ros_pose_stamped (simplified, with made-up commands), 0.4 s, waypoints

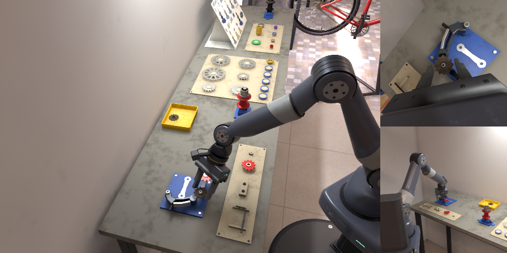R 526 -291 61, 48 8 -87, 16 -99 0, 54. Base. Camera 838 255 929, -34 -66 -67, -87 49 -4
pose: {position: {x: 0.5260, y: -0.2910, z: 0.0613}, orientation: {x: -0.964, y: -0.077, z: -0.253, w: 0.021}}
gripper: {position: 0.0539}
base: {forward: 0.0000, left: 0.0000, turn_left: 0.000}

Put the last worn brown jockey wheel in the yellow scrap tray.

pose: {position: {x: 0.5260, y: -0.2910, z: 0.0653}, orientation: {x: -0.965, y: -0.076, z: -0.250, w: 0.021}}
gripper: {position: 0.0480}
base: {forward: -0.0004, left: -0.0007, turn_left: 0.000}
